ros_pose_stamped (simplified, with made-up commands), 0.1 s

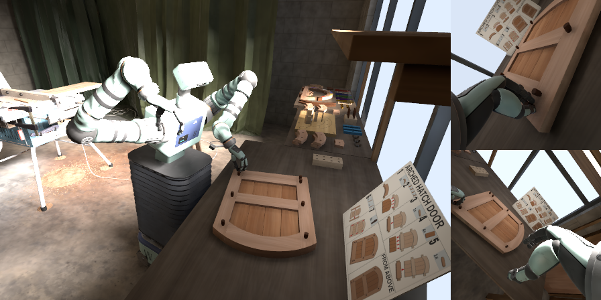R 401 -386 346, 0 0 -100, 96 29 0, 59, tips 12 3 104, 18 75 105, 3 75 105. L 455 -21 48, 5 8 -100, -100 1 -5, 4, tips 13 -31 105, 20 -45 105, 5 -51 106. Base. Camera 968 -934 641, -49 76 -43, 84 55 1
right_pose: {position: {x: 0.4013, y: -0.3859, z: 0.3460}, orientation: {x: -0.594, y: -0.804, z: 0.000, w: 0.001}}
right_gripper: {position: 0.0587}
right_thumb: {thumb_x: 0.0125, thumb_y: 0.0034, thumb_z: 0.1044}
right_index: {index_x: 0.0179, index_y: 0.0747, index_z: 0.1053}
right_middle: {middle_x: 0.0035, middle_y: 0.0747, middle_z: 0.1054}
left_pose: {position: {x: 0.4547, y: -0.0206, z: 0.0475}, orientation: {x: -0.704, y: 0.709, z: 0.011, w: 0.044}}
left_gripper: {position: 0.0039}
left_thumb: {thumb_x: 0.0128, thumb_y: -0.0315, thumb_z: 0.1047}
left_index: {index_x: 0.0200, index_y: -0.0452, index_z: 0.1050}
left_middle: {middle_x: 0.0053, middle_y: -0.0508, middle_z: 0.1055}
base: {forward: 0.0000, left: 0.0000, turn_left: 0.000}

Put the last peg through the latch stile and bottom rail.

right_pose: {position: {x: 0.4012, y: -0.3857, z: 0.3462}, orientation: {x: -0.595, y: -0.804, z: 0.000, w: 0.000}}
right_gripper: {position: 0.0582}
right_thumb: {thumb_x: 0.0126, thumb_y: 0.0029, thumb_z: 0.1043}
left_pose: {position: {x: 0.4549, y: -0.0205, z: 0.0467}, orientation: {x: -0.704, y: 0.709, z: 0.012, w: 0.044}}
left_gripper: {position: 0.0000}
left_thumb: {thumb_x: 0.0128, thumb_y: -0.0360, thumb_z: 0.1032}
left_index: {index_x: 0.0194, index_y: -0.0435, index_z: 0.1042}
left_middle: {middle_x: 0.0053, middle_y: -0.0468, middle_z: 0.1040}
base: {forward: 0.0000, left: 0.0001, turn_left: 0.000}
